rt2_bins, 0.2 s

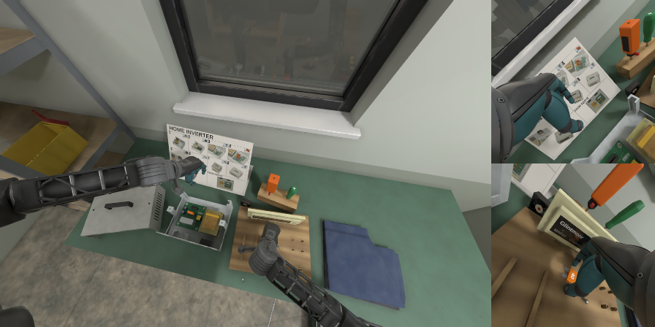R 348 -68 27, -3 -14 -99, 99 -17 0, 27, tips 15 18 124, 15 78 125, 7 43 73, -10 40 65. L 476 257 231, -1 0 -100, -94 35 1, 26, tips 15 -18 124, 15 -75 126, 7 -43 74, -10 -41 66. Base. Head 11 59. Camera 227 13 825, 51 10 -86, 20 -98 0

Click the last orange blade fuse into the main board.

0 127 128 132 128 128 128 184 128 128 128 128 127 128 128 128 128 128 128 128 128 128 128 128 128 128 175 128 131 128 128 125 128 128 128 128 128 128 128 128 128 128 128 128
